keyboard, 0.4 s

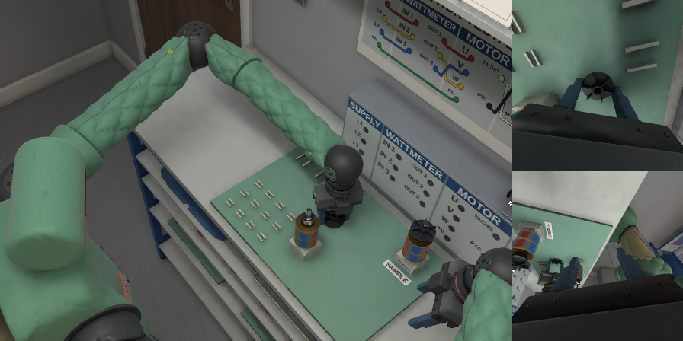R 310 1035 493, -42 89 17, -38 0 -93, 68. L 191 1221 823, 0 100 0, 98 0 20, 55. Camera 1246, 0 78 62, 100 0 0

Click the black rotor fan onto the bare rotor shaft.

L> a7 r44 s3 x10
